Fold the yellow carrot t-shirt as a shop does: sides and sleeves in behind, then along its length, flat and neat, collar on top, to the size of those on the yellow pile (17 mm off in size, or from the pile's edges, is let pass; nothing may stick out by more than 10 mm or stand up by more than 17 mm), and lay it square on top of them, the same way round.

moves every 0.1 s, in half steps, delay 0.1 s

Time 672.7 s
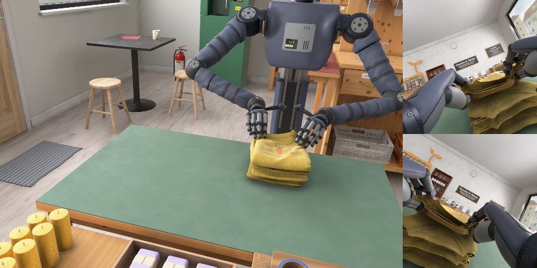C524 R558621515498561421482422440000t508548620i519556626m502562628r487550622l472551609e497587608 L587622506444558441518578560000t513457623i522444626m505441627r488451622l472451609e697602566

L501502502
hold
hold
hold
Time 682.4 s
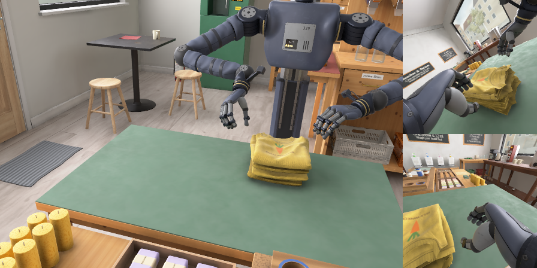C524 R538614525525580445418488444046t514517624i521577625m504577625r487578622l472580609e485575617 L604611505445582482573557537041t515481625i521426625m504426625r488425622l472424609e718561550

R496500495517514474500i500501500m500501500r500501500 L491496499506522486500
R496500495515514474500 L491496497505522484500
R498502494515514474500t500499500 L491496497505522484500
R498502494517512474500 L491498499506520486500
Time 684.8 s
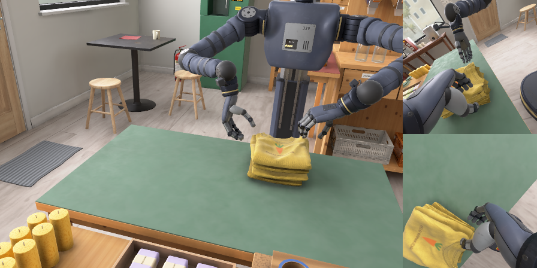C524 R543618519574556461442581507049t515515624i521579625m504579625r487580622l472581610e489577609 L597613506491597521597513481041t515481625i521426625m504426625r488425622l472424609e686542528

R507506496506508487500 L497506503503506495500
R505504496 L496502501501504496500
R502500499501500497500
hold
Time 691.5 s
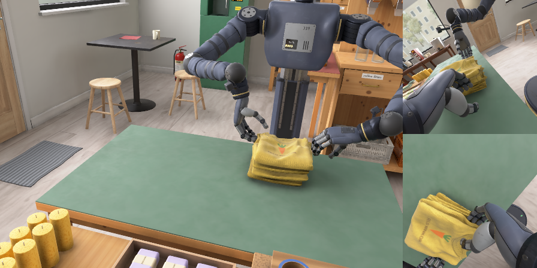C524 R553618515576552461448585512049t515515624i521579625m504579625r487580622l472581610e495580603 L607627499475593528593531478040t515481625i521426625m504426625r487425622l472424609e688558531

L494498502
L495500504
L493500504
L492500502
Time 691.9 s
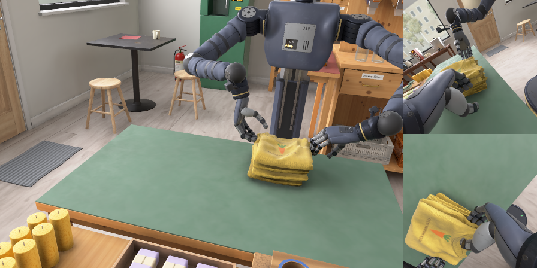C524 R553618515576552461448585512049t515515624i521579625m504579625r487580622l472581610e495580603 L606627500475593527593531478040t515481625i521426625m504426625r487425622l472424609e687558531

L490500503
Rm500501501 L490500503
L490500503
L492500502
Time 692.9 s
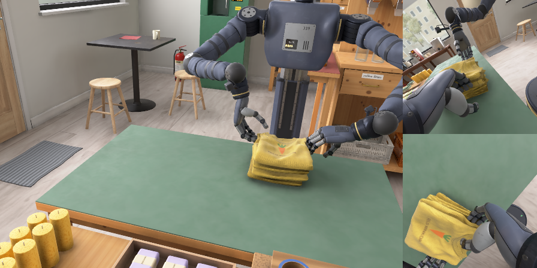C524 R553618515576552461448585512050t515515624i521579625m504579626r487580622l472581610e495580603 L603627501475593527593531478040t515481625i521426625m504426625r487425622l472424609e686558530

R490500503m501500499 L510500497
R487500504 L512500498
R487502504m500500499 L512500498
R487502504m499500500 L512500498
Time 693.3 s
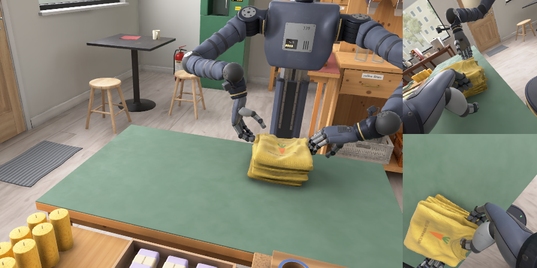C524 R551618516576552460448585512050t515515624i521579625m505579625r487580622l472581610e494579604 L605627500475593527593531478040t515481625i521426625m504426625r487425622l472424609e687558531

R487502504 L513500496
R487500504 L512500498
R489500504 L510500499
R492500502 L506500500
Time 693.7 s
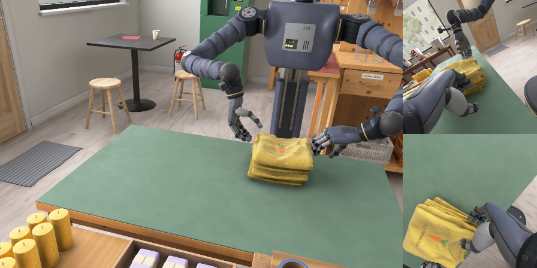C524 R548618517576552461449585512050t515515624i521579625m504580625r487580622l472581610e492579605 L607627500475593527593531478040t515481625i521426625m504426625r487425622l472424609e688558531

L504500499
hold
hold
hold
R503502503 L504500511
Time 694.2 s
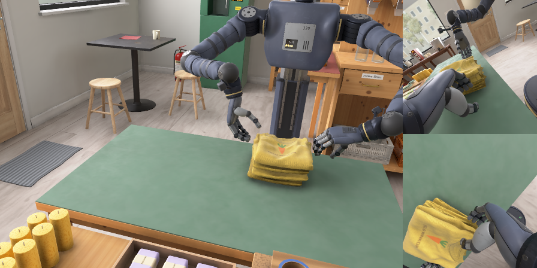C524 R547618517576552460448585512050t515515624i521579625m504580625r487580622l472581610e492579606 L608627499475593527593531478040t515481625i521426625m504426625r487425622l472424609e688558531

R506506504 L507500523
R506506506 L508500525
R508504504 L507500521
R507502502 L506502517
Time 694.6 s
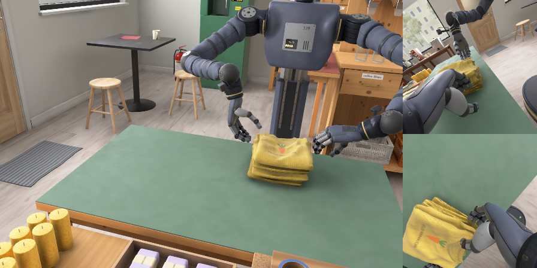C524 R548619517576552461448585512050t515515624i521579625m504580625r487580622l472581610e492579606 L609627502475593527593531478040t515481625i521426625m504426625r487425622l472424609e692557532

R508500499 L504502511
R510498499 L499502509
R512496498 L494500506
R512496498 L489500506
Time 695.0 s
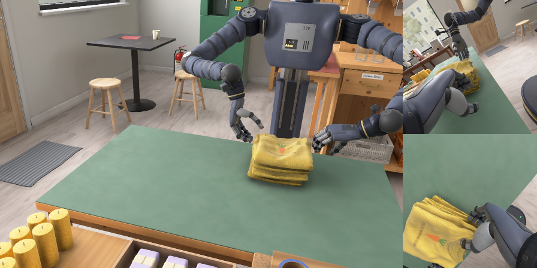C524 R550619518576552461449585512050t515515624i521579625m504580625r487580622l472581610e493580606 L610627506475593527593531478040t515481625i521426625m504426625r487425622l472424609e694557533

R512496498 L487500506
R510496497 L489500506
R510498497 L492498502
R508500498 L494498502
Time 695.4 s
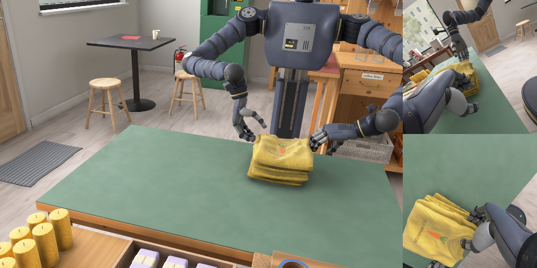C524 R552618517576552461448585512050t515515624i521579625m504580625r487580622l472581610e494580604 L608627507475593528593531478040t515481625i521426625m504426625r487425622l472424609e693557533

R508500498 L494498502
R508500498 L494498502
R508500498r500501500 L494498502
R508500498 L494498502
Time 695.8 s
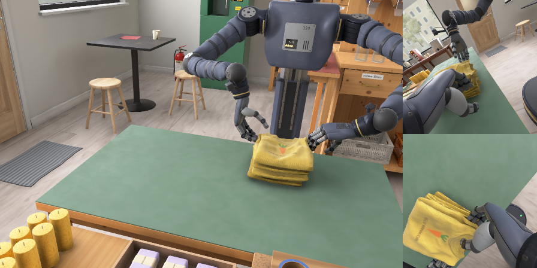C524 R554618517576552461448585512049t515515624i521579625m504579625r487579622l472581610e494580603 L606627507475593527593531478040t515481625i521426625m504426625r487425622l472424609e693557533

R508500498 L494498502
R510500497m501501501 L492498502
R510500497 L492498502m500499500
R508500498r500501500 L492498502r500499499
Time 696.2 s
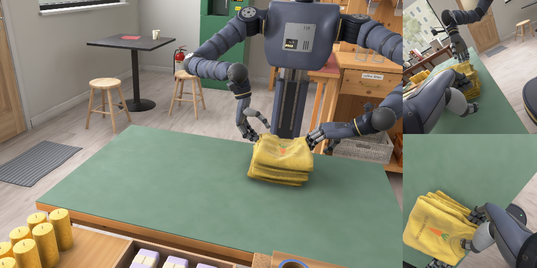C524 R555618516576552461448585512049t515515624i521579625m504579625r487579622l472581610e495580602 L605626508475593527593531478040t515481625i521426625m504427625r487426622l472424609e692557532

R508500498 L492498502
R508500498 L492500502r500498500
R508500498 L492500502m500497501
R510500497m499502500 L492500502
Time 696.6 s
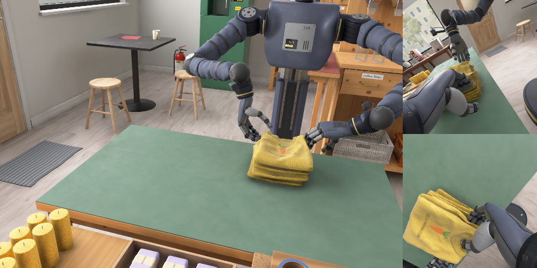C524 R557618516576552461448585512049t515515624i521579625m505578625r487580622l472581610e496580602 L604626508475593527593531478040t515481625i521426625m504427625r487425621l472424609e692557532

R508500498 L492500502
R506502498
hold
Lr500501500
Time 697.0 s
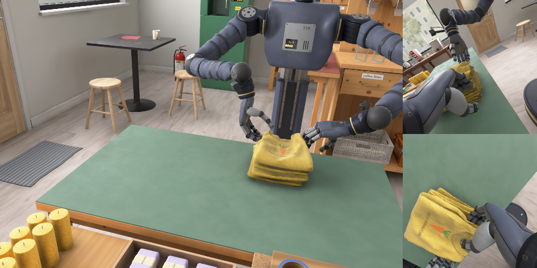C524 R558617515576552461448585512049t515515624i521579625m504579625r487580622l472581610e497581601 L602626509475593527593531478041t515481625i521426625m504425626r487425621l472424609e691557532

hold
Lm500501500
hold
R500500500m499502501
R500498500 L504498499r500499500
R498498501 L506498498
R494496502m500502500 L506496498
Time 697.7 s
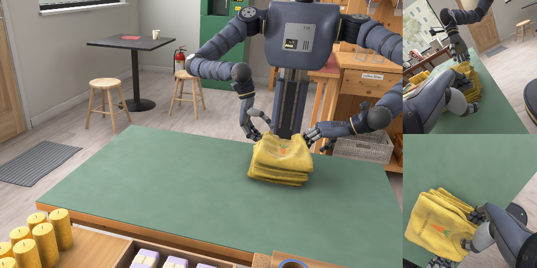C524 R558617515576552461448585512050t515515624i521579625m504580626r487580622l472581610e497581601 L603626509475593527593531478040t515481625i521426625m504426626r487426621l472424609e691557532

R492496502 L506496498
R490496503m501499499 L508496498
R487496504 L511498496
R485496505 L515498495
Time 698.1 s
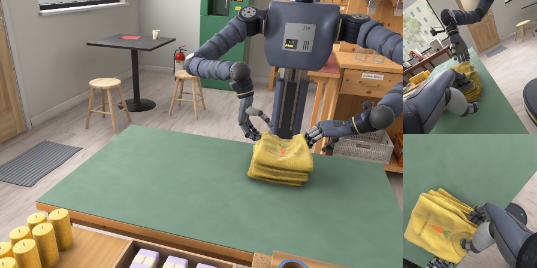C524 R557617516576552461448585512050t515515624i521579625m504581625r487580622l472581610e496580602 L604625508475593527593531478040t515481625i521426625m504426626r487425621l472424609e692556532

R481496506m500499500 L518496496
R479496507 L518496496
R479498507 L515496495
R479498507 L515498495
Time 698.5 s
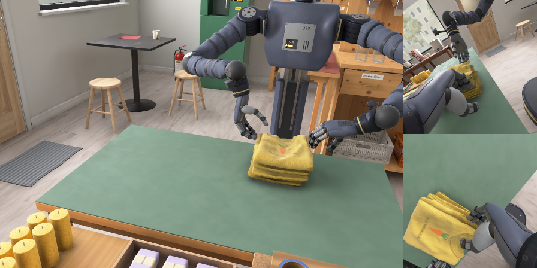C524 R553616517576552460448585512050t515515624i521579625m504579625r487580622l472581610e494579604 L608624507475593527593531478040t515481625i521426625m504426626r487425621l472424609e694556533

R481498506 L515498495
R485498505 L513498496
R492500502
hold
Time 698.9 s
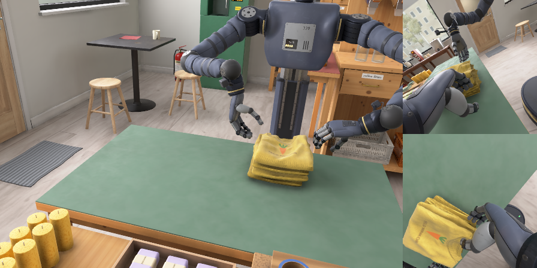C524 R549616518576552460448585512049t515515624i521579625m504579625r487580622l472581610e492579606 L611624506475593527593531478040t515481625i521426625m504426626r487425621l472424609e696555534

hold
hold
R501496497 L500496500e499490498
R500490494 L499490498
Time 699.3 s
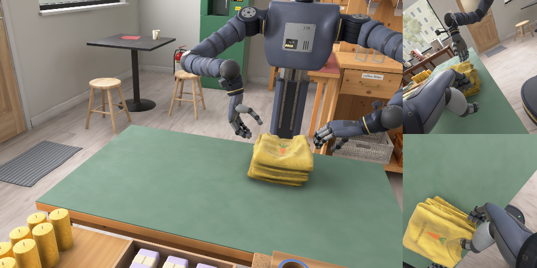C524 R549616518576552461448585512049t515515624i521579625m504579625r487580622l472581610e492579607 L611624506475593527593531478040t515481625i521426625m504426626r487425621l472424609e696555534

R500484487 L497484497
R501480485 L494480496
R501478483e502484480 L494474494
R500476481 L494470494
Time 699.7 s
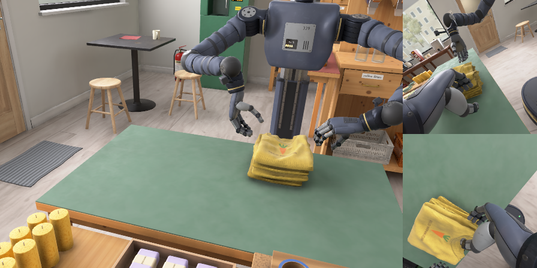C524 R549613516576552461448585512049t515515624i521579625m504579625r487580622l472581610e492578604 L610621505475593527593531478040t515481625i521426625m504426626r487425621l472424609e696553533

R500476479 L496472493
R501480483 L496478495
R502484487 L497482497
R501488491 L497486497
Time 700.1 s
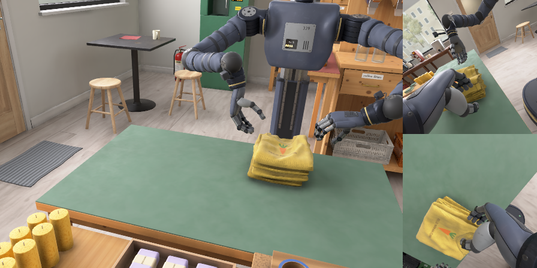C524 R549608512576552461448585512049t515515624i521579625m504579625r487580622l472581610e493575600 L609615504475593527593531478040t515481625i521426625m504426626r487425621l472424609e695550532

hold
hold
hold
R511498501 L489498506498500494500
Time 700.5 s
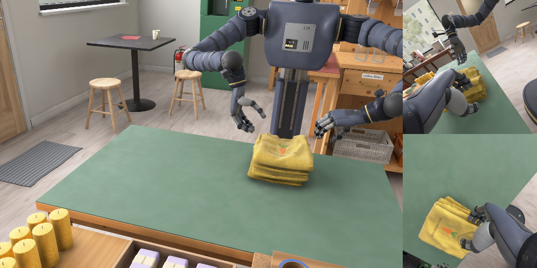C524 R549606511576552461448585512049t515515624i521579625m504579625r487580622l472581610e494574599 L609613503475593527593531478040t515481625i521426625m504426626r487425621l472424609e695549532

R521498501 L480496509496500489500
R526498502 L474494511496500487500
R523498501 L475496512498500486500
R523500501 L476496510496500487500
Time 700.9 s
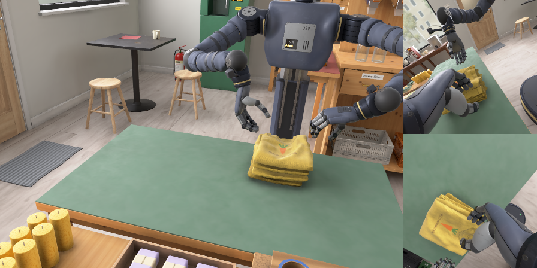C524 R553606511576552460449585512049t515515624i521579625m504579625r487580622l472581610e495575598 L605613505483595525595523478040t515481625i521426625m504426626r487425621l472424609e693547531

R523500501 L478498509496500487500
R521500501 L478498509498500486500
R519500500 L480500509498500488500
R519506500 L480506511498500492500
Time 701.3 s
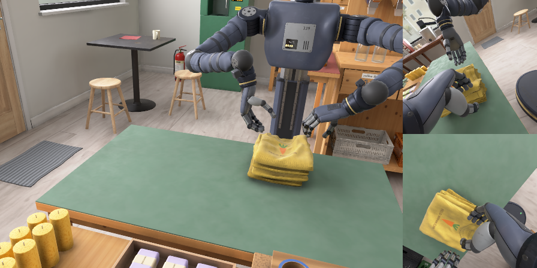C524 R558606511576552460448585512049t515515624i521579625m504579625r487580622l472581610e497575596 L601612507492597524596514478040t515481625i521426625m504426626r487425621l472424609e688542529

R519512500 L480510511
R517516501 L483516507
R513516500 L489518506
R506516500 L495516504
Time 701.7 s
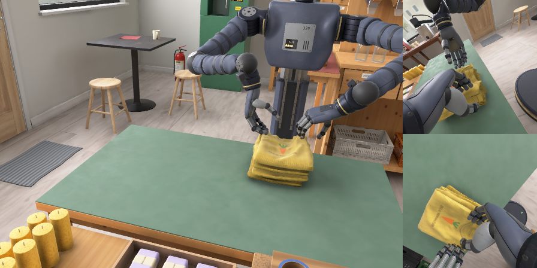C524 R562609511576552461448585512049t515515624i521579625m504579625r487580622l472581610e499577595 L597615509495597523597510477040t515481625i521426625m504426626r487425621l472424609e684542528

R501512502 L501512502
R497510503 L504510501
R495510504 L506508500
R493508504 L506508498
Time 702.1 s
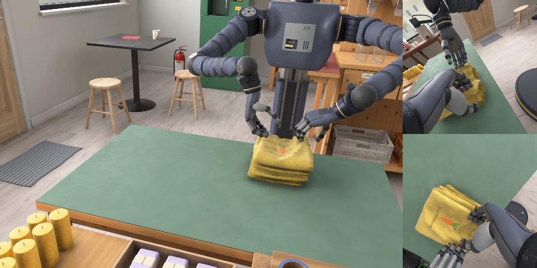C524 R562611511576552461449585512049t515515624i521579625m504579625r487580622l472581610e499578595 L597618509495597523597510477040t515481625i521426625m504426626r487425621l472424609e683544528

R495508504 L506508498
R497508503 L504508499
R499508503 L502508499
R499506503 L503508501
